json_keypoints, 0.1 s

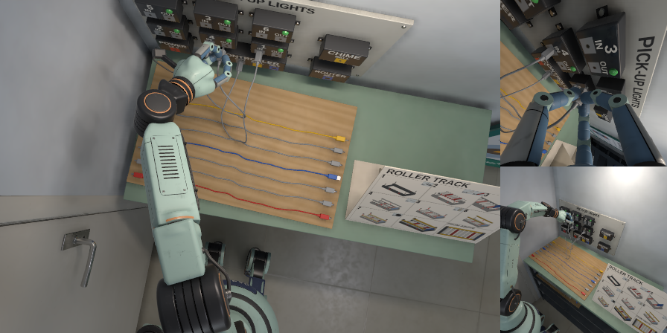R 658 138 1186, 76 -31 -57, 18 -74 65, 5, tips 0 -14 146, 2 2 140, -13 8 145. Base. Camera 347 27 2015, 8 -1 -100, 17 -98 2
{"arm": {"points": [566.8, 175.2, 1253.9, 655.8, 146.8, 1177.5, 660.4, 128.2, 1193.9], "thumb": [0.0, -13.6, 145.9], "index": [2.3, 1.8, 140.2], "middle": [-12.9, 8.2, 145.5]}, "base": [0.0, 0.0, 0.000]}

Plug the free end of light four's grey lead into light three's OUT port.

{"arm": {"points": [588.5, 171.6, 1250.1, 680.7, 148.7, 1176.1, 685.7, 134.6, 1189.4], "thumb": [-1.0, 2.4, 136.9], "index": [-5.2, -1.9, 135.5], "middle": [5.1, -9.6, 131.5]}}
